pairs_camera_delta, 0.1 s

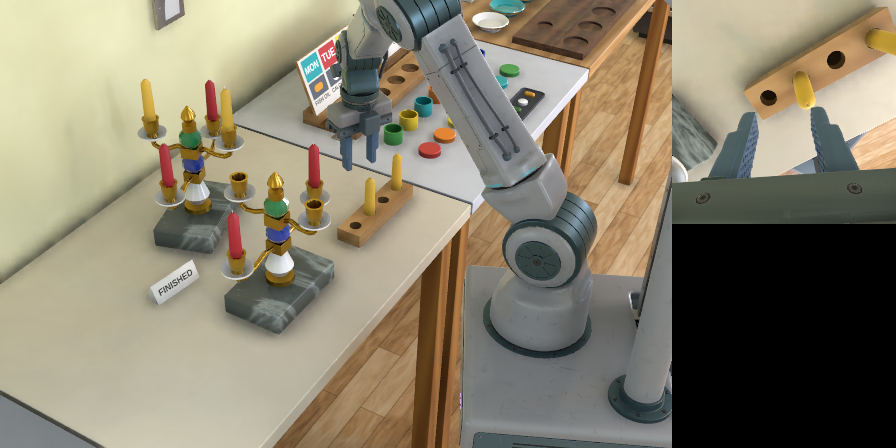R 43 -120 1820, 1 80 60, 86 -31 40, 41. Base. Camera 1153, -1 -80 -60

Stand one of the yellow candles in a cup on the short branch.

position x=+20 y=+10 z=+18 | base forward=+0 left=+0 turn_left=+0.0
